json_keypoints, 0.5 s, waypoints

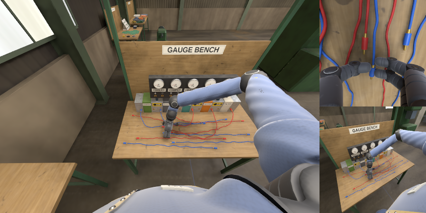R 595 -134 16, -7 15 -99, -98 19 10, 6, tips 0 -15 157, 15 13 159, -15 14 159. Base. Camera 137 -18 882, 67 -9 -74, -14 -99 0
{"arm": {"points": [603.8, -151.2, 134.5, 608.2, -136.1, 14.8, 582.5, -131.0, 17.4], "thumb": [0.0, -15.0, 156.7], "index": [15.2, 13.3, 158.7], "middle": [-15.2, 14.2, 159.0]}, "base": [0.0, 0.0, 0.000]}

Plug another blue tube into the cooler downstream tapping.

{"arm": {"points": [604.3, -151.4, 151.7, 605.6, -135.7, 32.3, 586.0, -131.8, 34.3], "thumb": [0.0, -11.5, 156.0], "index": [15.2, 10.6, 158.2], "middle": [-15.2, 10.1, 158.2]}, "base": [0.1, 0.0, 0.000]}
